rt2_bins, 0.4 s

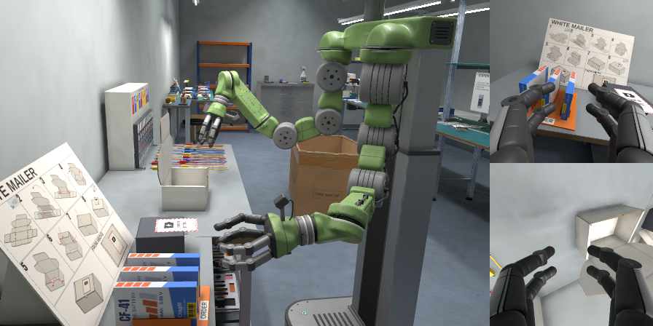R 544 -232 164, 37 34 -86, 12 90 41, 49, tips 18 -33 147, 18 33 146, -18 33 146, -18 -33 147. L 559 537 117, 99 -3 -15, -1 -99 16, 49, tips 19 33 146, 18 -33 147, -18 -33 146, -18 33 146. Base. Camera 639 1260 478, -16 -95 -26, -99 16 3

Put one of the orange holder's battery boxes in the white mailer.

0 128 128 128 128 128 128 156 128 128 128 128 128 128 128 128 128 128 128 128 115 127 113 155 142 113 154 128 128 128 128 128 128 128 128 128 128 128 128 128 128 128
